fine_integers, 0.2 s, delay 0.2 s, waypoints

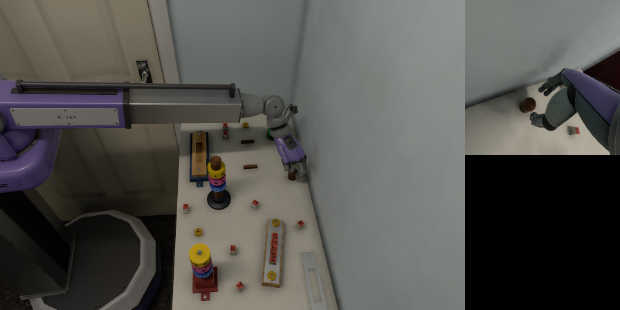R 878 -85 64, 0 0 -100, 46 -89 0, 48, tips 15 16 122, 23 79 123, 7 79 123, -8 31 78, -18 32 71. Base. Camera 590 -755 982, 8 63 -77, 99 -15 -2
87768,-8494,6422,30485,7450,18,4758,1510,1637,12229,2345,7870,12309,660,7922,12284,-826,3138,7845,-1835,3216,7055,0,0,0

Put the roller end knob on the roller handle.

88420,-8011,2763,30528,7396,112,4737,1518,1629,12231,2343,7891,12309,654,7866,12280,-825,3127,7817,-1806,3231,7088,26,0,0
